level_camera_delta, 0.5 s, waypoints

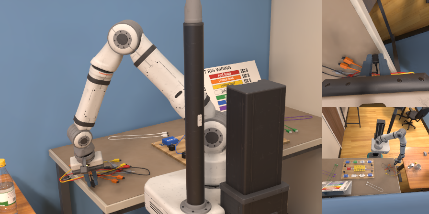R -275 727 1461, 6 94 33, -98 13 -18, 14. Base. Camera 1576, -1 29 96, 100 3 0

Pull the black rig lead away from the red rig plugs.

R488502496502499483486 B500500500
